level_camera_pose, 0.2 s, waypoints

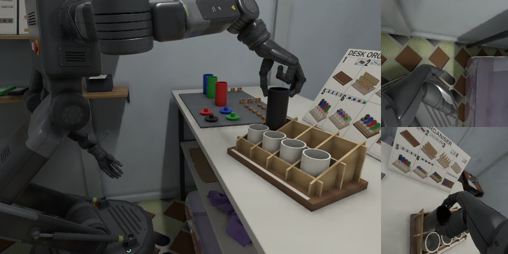R 233 153 683, 5 100 2, 99 -5 -15, 47, tips 15 15 124, 24 77 125, 6 77 125, -10 43 56, -22 42 51. L -376 681 1220, 81 48 -32, 22 -77 -60, 96, tips 15 12 123, 21 -106 124, 4 -106 125, -13 -107 122, -28 -104 102. Base. Camera 1091, 0 34 94, 100 1 0
R558538421505600502599495485047t500500500i500500500m500500500r500500500l500500500 L406670555581548468522423440096t500500500i500500500m500500500r500500500l500500500 B500500500

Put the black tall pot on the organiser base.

R558544421506600502599495484032t501515498i499492499m500493498l501499501
